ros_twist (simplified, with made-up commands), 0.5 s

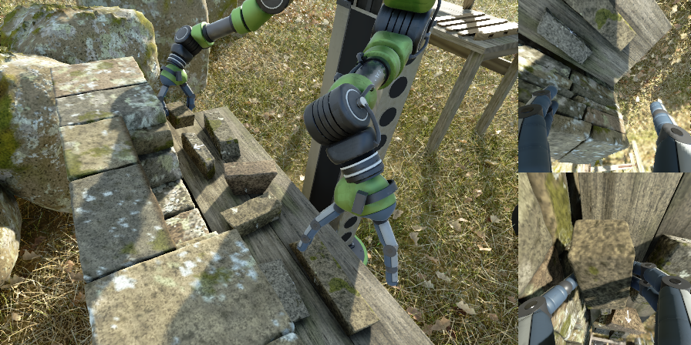R 369 -342 780, 9 34 -94, -97 -16 -15, 63, tips 0 -42 145, 12 39 147, -12 38 147. L 318 466 929, 23 24 -94, -53 85 9, 126, tips 0 75 145, 12 -74 147, -12 -74 147. Base. Camera 620 675 1389, -38 -65 -65, -88 46 5

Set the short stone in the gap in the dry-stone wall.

right_twist: {linear: {x: 0.011, y: 0.225, z: 0.035}, angular: {x: 0.09, y: -0.21, z: 0.06}}
right_gripper: {position: 0.048}
right_thumb: {thumb_x: 0.000, thumb_y: 0.000, thumb_z: 0.000}
right_index: {index_x: 0.000, index_y: 0.000, index_z: 0.000}
right_middle: {middle_x: 0.000, middle_y: 0.000, middle_z: 0.000}
left_twist: {linear: {x: 0.000, y: 0.001, z: 0.000}, angular: {x: 0.00, y: 0.00, z: 0.00}}
left_gripper: {position: 0.126}
left_thumb: {thumb_x: 0.000, thumb_y: 0.000, thumb_z: 0.000}
left_index: {index_x: 0.000, index_y: 0.000, index_z: 0.000}
left_middle: {middle_x: 0.000, middle_y: 0.000, middle_z: 0.000}
cmd_vel: {linear: {x: 0.000, y: 0.000}, angular: {z: 0.000}}
